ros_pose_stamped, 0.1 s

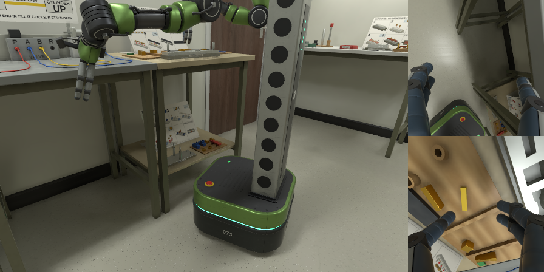R 455 -161 936, 13 2 -99, -67 74 -7, 65, tips 0 -42 146, 12 40 147, -12 40 147. L 387 587 823, 44 6 -90, 72 -62 31, 126, tips 0 75 145, 12 -74 147, -12 -74 147. Base. Camera -309 1108 974, 42 -82 -39, -89 -46 1
right_pose: {position: {x: 0.4549, y: -0.1612, z: 0.9356}, orientation: {x: -0.361, y: 0.930, z: -0.015, w: 0.062}}
right_gripper: {position: 0.0647}
right_thumb: {thumb_x: 0.0000, thumb_y: -0.0417, thumb_z: 0.1457}
right_index: {index_x: 0.0115, index_y: 0.0402, index_z: 0.1466}
right_middle: {middle_x: -0.0115, middle_y: 0.0401, middle_z: 0.1466}
left_pose: {position: {x: 0.3865, y: 0.5868, z: 0.8228}, orientation: {x: 0.875, y: 0.427, z: 0.215, w: 0.072}}
left_gripper: {position: 0.1261}
left_thumb: {thumb_x: 0.0000, thumb_y: 0.0752, thumb_z: 0.1454}
left_index: {index_x: 0.0115, index_y: -0.0741, index_z: 0.1465}
left_middle: {middle_x: -0.0115, middle_y: -0.0741, middle_z: 0.1465}
base: {forward: 0.0000, left: 0.0000, turn_left: 0.000}

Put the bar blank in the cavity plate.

right_pose: {position: {x: 0.4787, y: -0.1819, z: 0.9150}, orientation: {x: -0.313, y: 0.950, z: -0.007, w: 0.004}}
right_gripper: {position: 0.0652}
right_index: {index_x: 0.0115, index_y: 0.0404, index_z: 0.1466}
right_middle: {middle_x: -0.0115, middle_y: 0.0403, middle_z: 0.1466}
left_pose: {position: {x: 0.3870, y: 0.5869, z: 0.8224}, orientation: {x: 0.875, y: 0.427, z: 0.216, w: 0.072}}
base: {forward: 0.0001, left: 0.0000, turn_left: 0.000}
